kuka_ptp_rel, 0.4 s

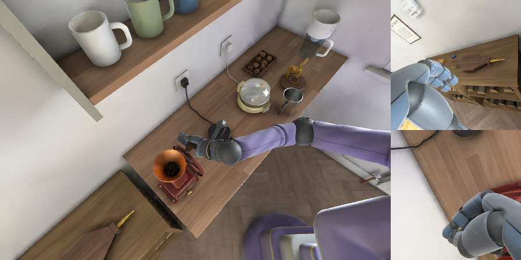R joints 38 39 -28 92 6 -75 -138, 615 -446 245, 91 -41 1, -6 -14 -99, 0, tips 17 41 102, 26 41 106, 7 42 106. L joints 72 -4 -50 84 24 -109 54, 529 -29 353, 0 0 -100, -100 0 0, 83, tips 17 11 104, 26 -92 107, 7 -92 107. Torso joints 511. Camera 537 -139 857, 4 -48 -88, -100 2 -5

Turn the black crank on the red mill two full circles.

R: PTP_REL {A1 -0.02, A2 0.16, A3 0.07, A4 0.00, A5 0.16, A6 0.08, A7 -0.07}
R: SET_thumb({thumb_x -3.3, thumb_y -25.4, thumb_z 12.1})
R: SET_index({index_x 0.0, index_y 16.9, index_z 12.5})
R: SET_middle({middle_x 0.0, middle_y 10.9, middle_z 5.5})
L: PTP_REL {A1 0.01, A2 -0.01, A3 0.00, A4 -0.05, A5 0.00, A6 0.03, A7 -0.01}
